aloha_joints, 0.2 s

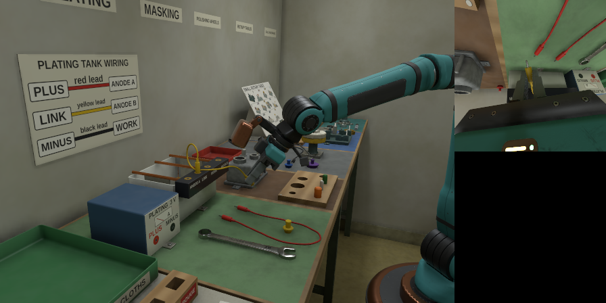R joints -40 -2 108 -18 40 24, 616 410 87, 56 21 -80, -43 90 -7, 11. Camera 263 1226 415, 44 -85 -27, -89 -46 0
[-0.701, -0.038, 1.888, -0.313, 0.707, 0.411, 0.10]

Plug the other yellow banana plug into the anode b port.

[-0.774, -0.042, 1.857, -0.898, 0.736, 1.092, 0.00]
